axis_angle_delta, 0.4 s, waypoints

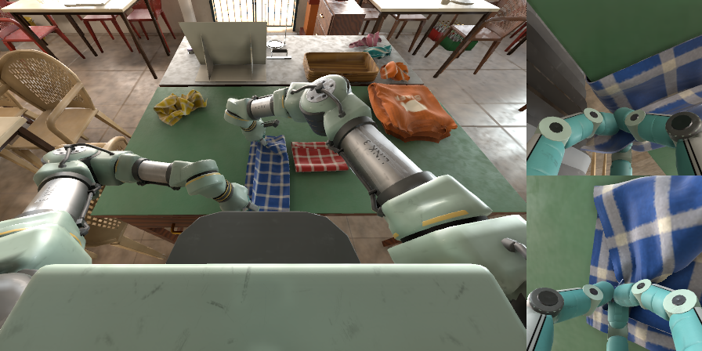R 633 6 826, 38 -29 -88, -77 42 -48, 0, tips 0 -9 144, 6 5 141, -4 6 141. L 305 42 826, 0 -42 -91, 100 9 -4, 0, tips 0 8 142, 0 -2 140, -10 3 143. Base. Head 0 58. Camera 95 2 1389, 53 0 -85, 0 -100 0

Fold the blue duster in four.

right position: 0.3 0.0 0.2; rotation: 0.95 0.25 0.19 3.0; gripper: 1.5; thumb: 0.0 2.0 -1.3; index: -2.0 -1.3 -1.6; middle: 1.9 -1.5 -1.6
left position: 0.3 0.2 -0.1; rotation: 1.00 0.02 0.04 4.0; gripper: 1.7; thumb: 0.0 -1.6 -1.0; index: -1.7 1.2 -1.5; middle: 2.7 0.9 -1.9
base: 0.0 0.0 0.0
head: -0.2 -0.1
